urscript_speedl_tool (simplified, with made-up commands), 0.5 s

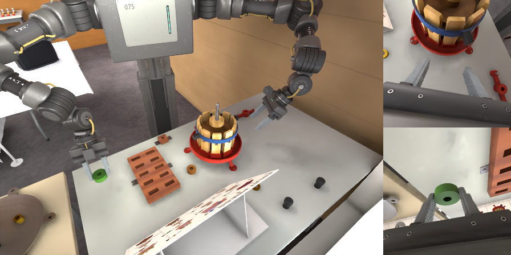R -348 587 432, 17 90 -39, 92 0 38, 47. L 247 523 634, -58 82 1, 2 0 100, 70. Base. Camera 669, -2 65 76, 100 3 0

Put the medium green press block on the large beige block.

right: speedl(in_tool([-0.070, 0.249, -0.129, -0.31, -0.01, -0.68]), a=5)
right: rq_move(169)
left: speedl(in_tool([0.000, -0.001, -0.001, 0.00, 0.00, 0.00]), a=5)
left: rq_move(94)
set_base([0.000, 0.000, 0.000])
